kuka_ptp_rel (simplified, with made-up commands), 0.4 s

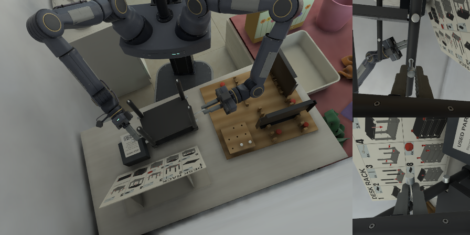R joints 10 51 7 101 118 26 108, 613 -83 195, 65 59 -49, -45 -22 -86, 4. L joints 58 60 29 97 51 59 -151, 490 207 193, 41 -91 -4, 91 41 0, 12. Torso joints 581. Base. Camera 852 252 1092, -34 -17 -93, -5 98 -17

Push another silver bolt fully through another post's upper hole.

R: PTP_REL {A1 -2.40, A2 0.23, A3 -1.04, A4 1.32, A5 5.01, A6 0.82, A7 -3.49}
R: GRIP(0.4)
L: PTP_REL {A1 -1.24, A2 0.99, A3 0.70, A4 0.21, A5 0.93, A6 -1.96, A7 -0.57}
L: GRIP(0.2)
